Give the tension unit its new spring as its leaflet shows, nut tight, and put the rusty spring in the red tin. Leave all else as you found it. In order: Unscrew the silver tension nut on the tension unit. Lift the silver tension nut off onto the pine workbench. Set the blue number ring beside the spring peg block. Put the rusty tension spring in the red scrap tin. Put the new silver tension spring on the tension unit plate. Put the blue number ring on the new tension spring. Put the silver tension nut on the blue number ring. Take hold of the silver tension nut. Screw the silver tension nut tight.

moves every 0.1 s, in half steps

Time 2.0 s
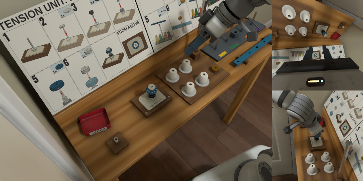C553 R526615375444583497460470413034e581537290

R453518480497476472500
R453518480499476473500
R453520480499476471500
R453522480503476470500
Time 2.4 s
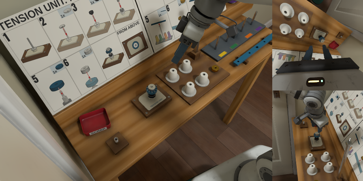C553 R517619370464593489470477407034e578538297

R451524481505476470500
R451526483509478471500
R453530484511478472500
R454532484513480472500
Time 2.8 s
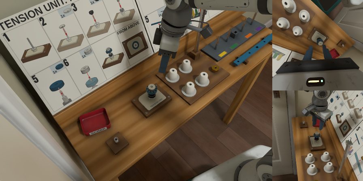C553 R507625367486599492482489402034e572539303

R454534486515482475500
R461532490513486481500
R473522491509490488500
R486512497506494493500
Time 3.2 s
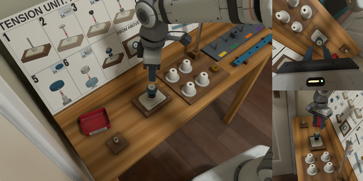C553 R500631365500600499490499401034e564540307

hold
hold
hold
hold
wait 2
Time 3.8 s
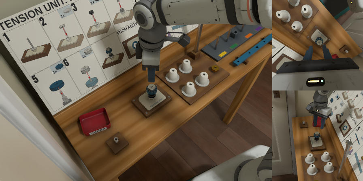C553 R499631365500600500491500400034e564540307

R500506498500504500500
R501512496500508500500
R499520496500516500500
R498528493500524500500
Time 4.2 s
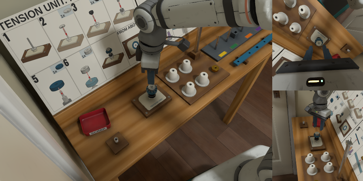C553 R499634364500600500482500402034e563540307

R498536491500530500500
R500540492500534500500
R501538496500534500500
R500534498500528500500
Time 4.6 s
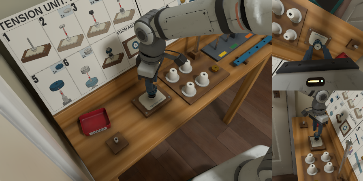C553 R499642363500600500460500408034e561541309

R500524498500520500500
R500516498500514500500
R500506500
hold
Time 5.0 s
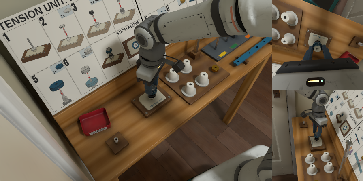C553 R499645363500600500452500412034e560541310

hold
hold
hold
R500500500500488500479
R500500500500472500500
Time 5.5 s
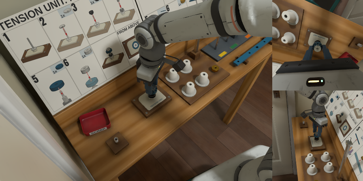C553 R499645363500600500455500411034e560541310

R500500500500438500500
R500500500500406500500
R500498500500390502500
R500498500500386502500
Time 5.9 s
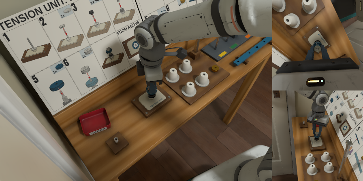C553 R499645363500600500522500402023e560541310

R500498500500386500500
R500498498500386500500
R500498498498386500500
R500498498498386500500
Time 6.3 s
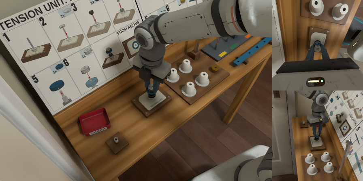C553 R499645363500600500586500450023e560541310

R500498498498386500500
R500498498498386500500
R500498498498386500500
R500498498498386500500
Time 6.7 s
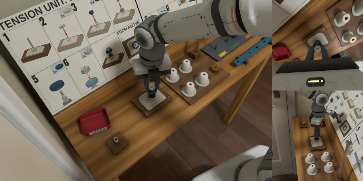C553 R499645363500600500596500529023e560541310

R500498498498386500500
R500498498498388500500
R500498498498388500500
R500498498498386500500
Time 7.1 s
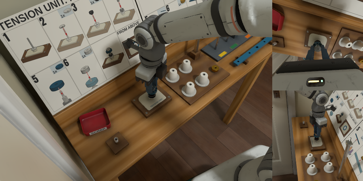C553 R499645363500600500545500589023e560541310

R500498498498386500500
R500498498498386501500
R500498498498386501500
R500498498498386500500
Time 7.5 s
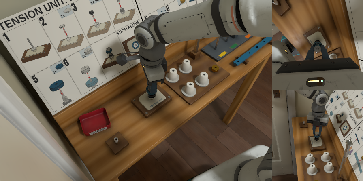C553 R499645363500600500465500594023e560541310

R500498498500386500500
R500498500498386500500
R500498500498386500500
R500498500498388501500
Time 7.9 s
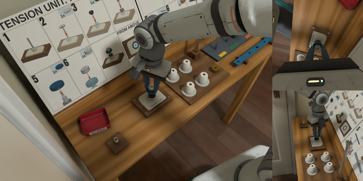C553 R499645363500600500408500539023e560541310

R500498500500388502500
R500498500500386500500
R500498500500386500500
R500498500500394502500
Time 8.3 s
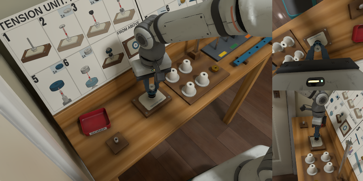C553 R499645363500600500408500460023e560541310

R500498500500432502500
R500498500500472500500
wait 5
R500496500
hold
hold
